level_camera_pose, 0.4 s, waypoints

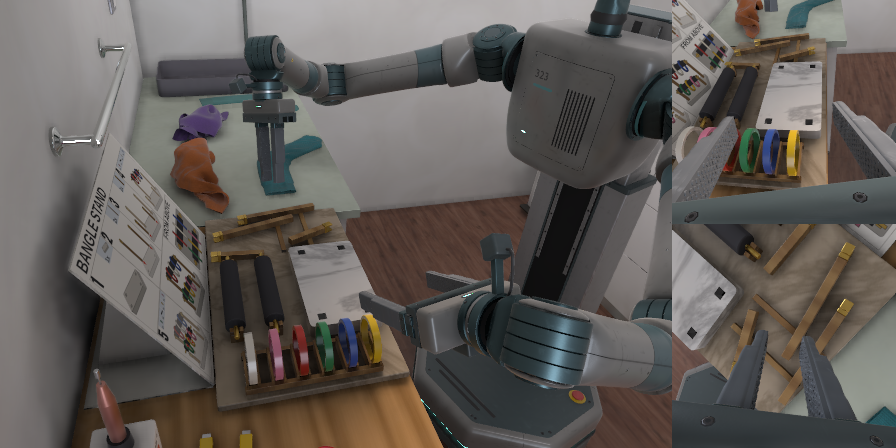R -119 533 976, 7 94 -33, -70 28 66, 34. L 112 465 532, -39 47 79, 90 0 44, 100. Base. Camera 682, 2 56 83, 100 -4 0
R470633494507594467430528566034 L528616383461547579590500544100 B500500500

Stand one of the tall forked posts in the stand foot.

R457645486524597503449510585034
